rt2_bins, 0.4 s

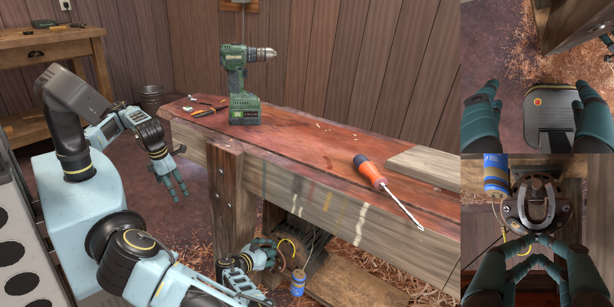R 522 -143 405, 93 21 -32, -22 98 0, 3, tips 19 -10 129, 19 9 129, -19 5 130, -19 -5 130. L 312 127 588, 20 0 -98, 0 -100 0, 112, tips 19 66 131, 19 -66 131, -19 -66 131, -19 66 131. Camera 10 -655 1181, 49 71 -50, 82 -57 -1

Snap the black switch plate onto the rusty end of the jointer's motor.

0 151 132 128 145 57 126 255 128 128 128 128 128 128 128 128 128 128 128 128 128 128 128 128 128 128 0 128 128 128 128 128 128 128 128 128 128 128 128
